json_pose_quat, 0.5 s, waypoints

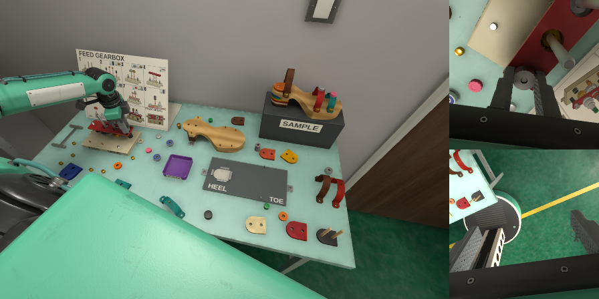R 495 -412 522, 0 0 -100, 0 -100 0, 110. L 445 640 76, 0 0 -100, 77 64 0, 24. Base. Head 27 52. Camera 121 35 659, 55 28 -79, 46 -89 0
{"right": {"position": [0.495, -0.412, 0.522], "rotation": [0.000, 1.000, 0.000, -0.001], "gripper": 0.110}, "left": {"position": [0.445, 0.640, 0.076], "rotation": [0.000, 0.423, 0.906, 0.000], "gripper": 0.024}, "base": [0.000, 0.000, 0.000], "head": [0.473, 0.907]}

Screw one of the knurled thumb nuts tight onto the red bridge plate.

{"right": {"rotation": [-0.001, 1.000, 0.000, -0.001]}, "left": {"rotation": [0.000, 0.838, 0.546, -0.001], "gripper": 0.015}, "base": [0.000, 0.000, 0.001], "head": [0.472, 0.907]}
